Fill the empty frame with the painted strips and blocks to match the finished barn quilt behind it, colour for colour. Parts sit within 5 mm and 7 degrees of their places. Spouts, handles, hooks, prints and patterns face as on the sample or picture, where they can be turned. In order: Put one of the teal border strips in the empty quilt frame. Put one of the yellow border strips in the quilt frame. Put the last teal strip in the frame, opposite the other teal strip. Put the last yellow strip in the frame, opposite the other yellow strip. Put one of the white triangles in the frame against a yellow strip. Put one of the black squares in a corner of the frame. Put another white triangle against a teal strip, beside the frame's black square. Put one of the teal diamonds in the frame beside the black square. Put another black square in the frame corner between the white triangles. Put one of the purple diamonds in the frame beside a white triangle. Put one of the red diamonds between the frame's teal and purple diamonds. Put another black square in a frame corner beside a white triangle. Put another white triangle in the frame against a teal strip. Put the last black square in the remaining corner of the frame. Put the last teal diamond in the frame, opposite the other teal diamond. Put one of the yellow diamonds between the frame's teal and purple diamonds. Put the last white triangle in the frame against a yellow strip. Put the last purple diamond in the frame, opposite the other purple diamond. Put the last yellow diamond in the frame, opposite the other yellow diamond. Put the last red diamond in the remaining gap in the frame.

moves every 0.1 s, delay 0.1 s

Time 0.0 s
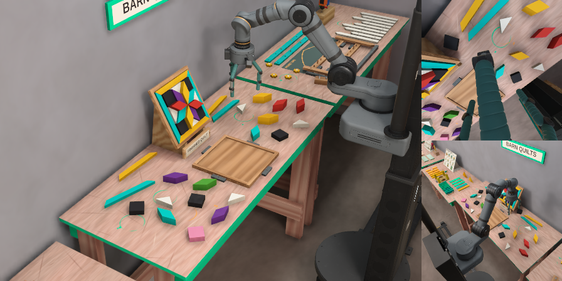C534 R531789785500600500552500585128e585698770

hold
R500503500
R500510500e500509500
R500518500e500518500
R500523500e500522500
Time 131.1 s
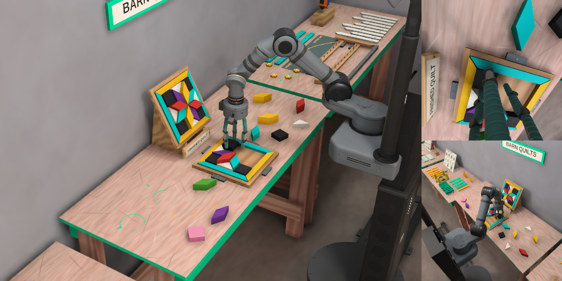C534 R524833750500600500587500549062e568719750

R500500500500500500509
hold
hold
hold
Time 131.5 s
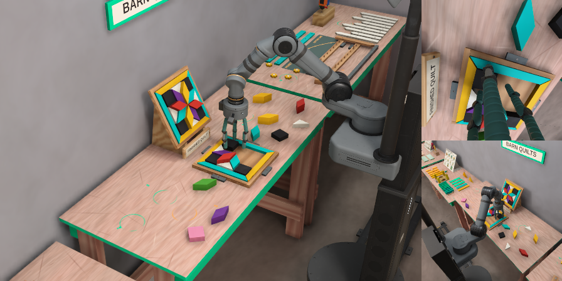C534 R524833750500600500587500549071e568719750

hold
R500494500
R500488501
R501483504
R501481510500499500500
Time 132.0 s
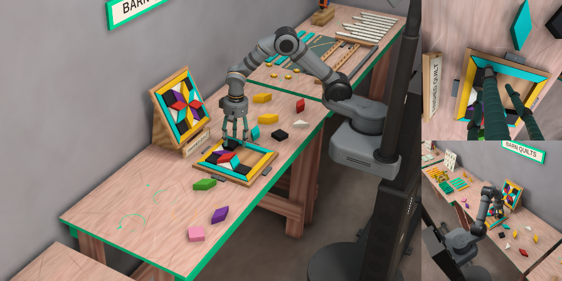C534 R524829750500600500587500549071e569718750

R502483523500498500500
R504488536500497500473
R506494546500496500500
R506497551500496500500
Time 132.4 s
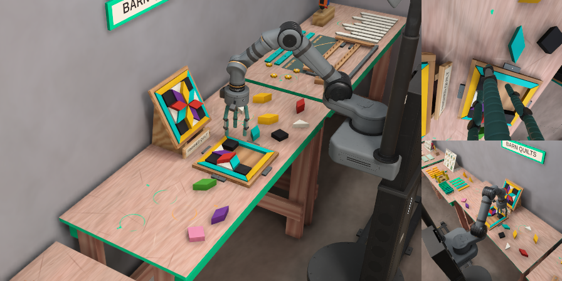C534 R526823762500600500586500552068e573715755

R506499553500496500500
R506500553501496500500
R506500553501496500500
R506500552500495500500
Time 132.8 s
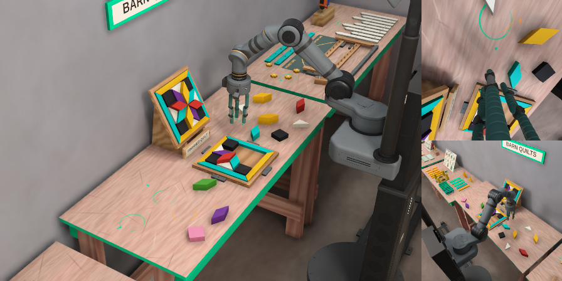C534 R529822785500600500582500557044e576717768

R506500553500495500500
R506500553501496500500
R506501552501496500500
R506501552501496500500
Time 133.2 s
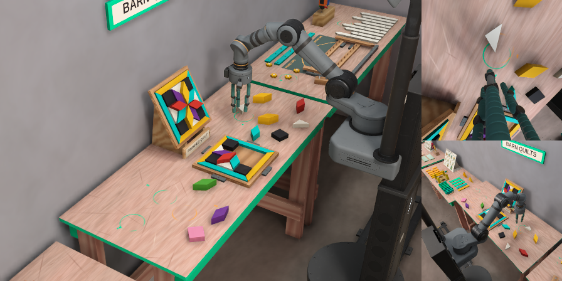C534 R531822807500600500578500563044e578723780

R505503550501496500500
R505506545501496500500
R504511535500497501500
R502514524501498501500
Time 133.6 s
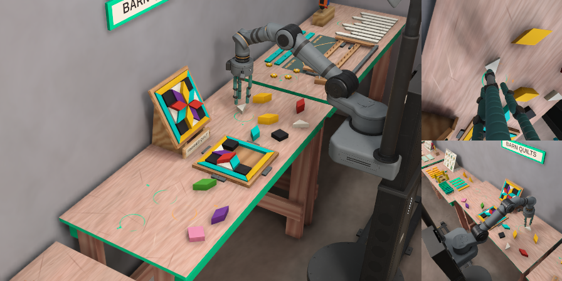C534 R534824828500600500574500567044e578732792

R501513512
R499510504
hold
R500501500500500500500
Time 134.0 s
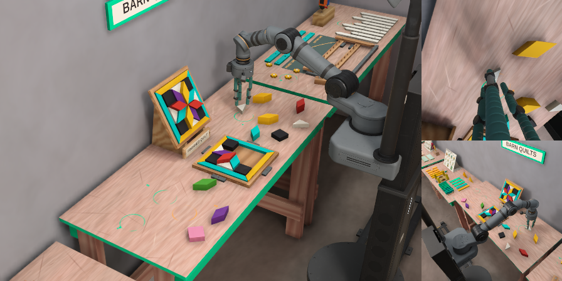C534 R534829832500600500573500568044e578738797

hold
R500500500
R499501500
R500504499
R500508498
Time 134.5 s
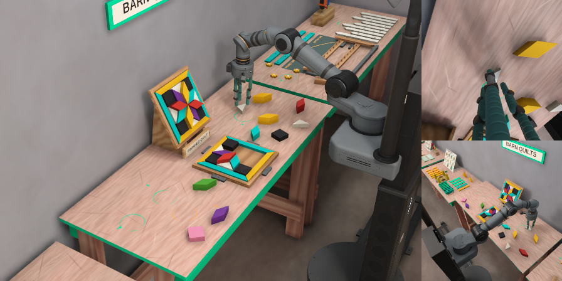C534 R534830832500600500573500568044e578739797

R500511498
R500512499500500500482
R500508500
R500504500
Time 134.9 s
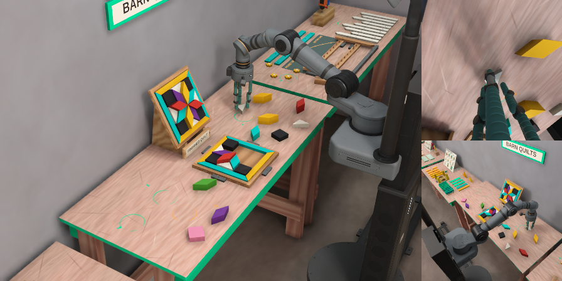C534 R534834832500600500573500568043e577740797

hold
hold
hold
hold
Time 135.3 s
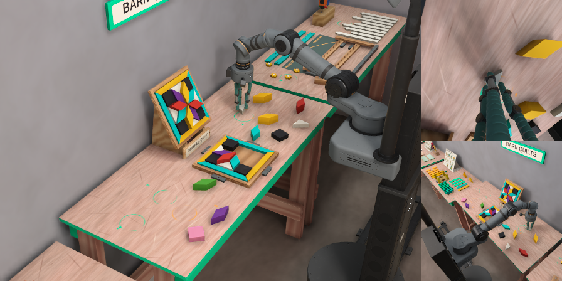C534 R534835832500600500573500568031e577741797

R500500500500499500494
hold
R500500500500500500500
hold
R500497500
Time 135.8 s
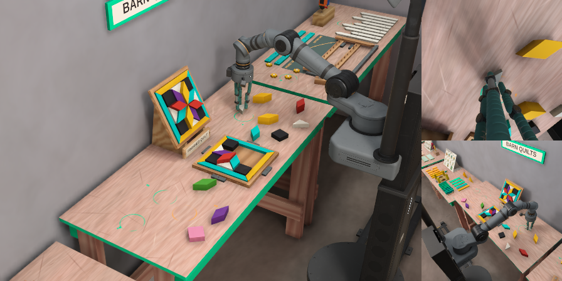C534 R534835832500600500573500568031e577741797

R500491500
R500483500
R500474500
R500474494500498500500
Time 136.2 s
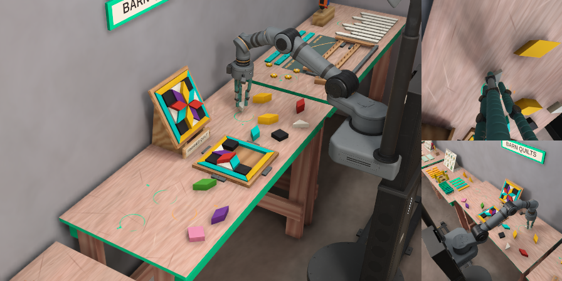C534 R534829832500600500573500568031e578739796

R500479486500494500500
R500486475500489499500
R501491466500485499500
R501496459500482500500
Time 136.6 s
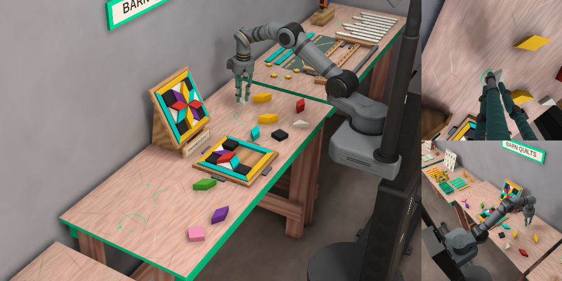C534 R534821824500600501564500577031e579731792

R501498456499481500500
R501499456499481499500
R501500456499481499500
R501501456500481499500e504489479
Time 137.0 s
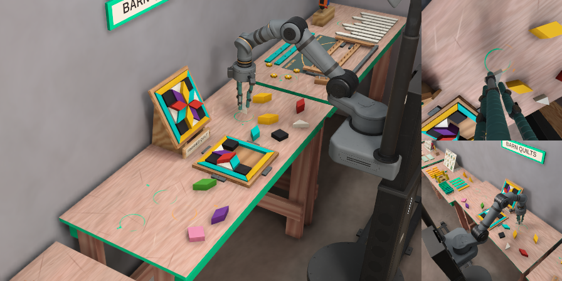C534 R534821805500600501540500592031e581721782

R501500456500481500500
R502500456499481500500
R501500456499481500500
R500500456499481499500
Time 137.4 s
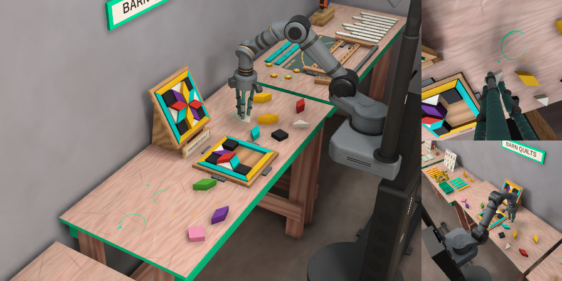C534 R535821786499600501512499599031e583716772

R501500456499481499500
R501500456500481500500
R501500456500481500500
R501500457499482499500
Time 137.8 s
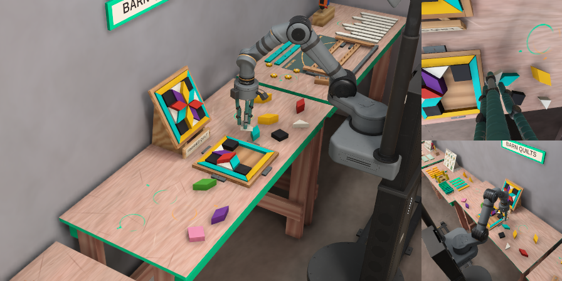C534 R535821768499600501484499599031e583712762

R500502459499482499500
R500505464500484500500
R501508469500487500500
R501509479499491500500
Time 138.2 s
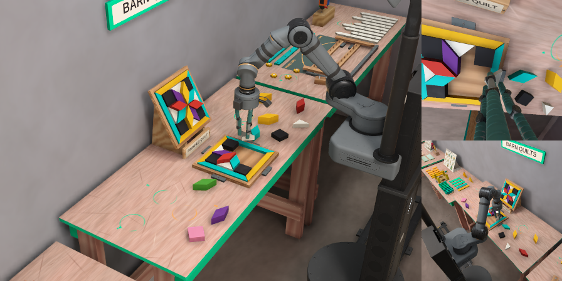C534 R535822751500600501459499591031e581711753

R500510489499495500500
R500508496
R500504499500499500500
R500500500
